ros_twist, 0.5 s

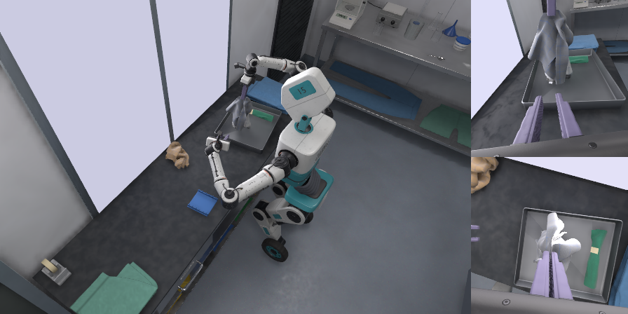R 521 -104 290, 7 12 -99, 21 -97 -10, 3. L 475 142 174, 29 -83 -47, -94 -33 1, 25. Base. Camera -290 1231 1639, 33 -53 -78, -81 -58 6

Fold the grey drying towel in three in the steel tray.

right_twist: {linear: {x: 0.000, y: 0.003, z: 0.020}, angular: {x: 0.01, y: -0.01, z: 0.00}}
right_gripper: {position: 0.000}
left_twist: {linear: {x: -0.002, y: 0.004, z: 0.006}, angular: {x: -0.01, y: -0.01, z: 0.00}}
left_gripper: {position: 0.025}
cmd_vel: {linear: {x: 0.000, y: 0.000}, angular: {z: 0.000}}
